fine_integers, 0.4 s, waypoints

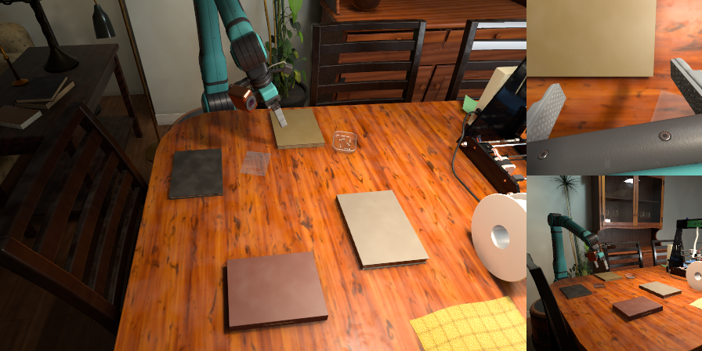R 509 198 106, -4 37 -93, 98 21 4, 110. Camera 1381 57 680, -71 8 -69, 11 99 0
50899,19831,10554,-17832,-22164,-3861,11000

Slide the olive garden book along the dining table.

47804,27375,6673,-19818,-19861,-4376,11000
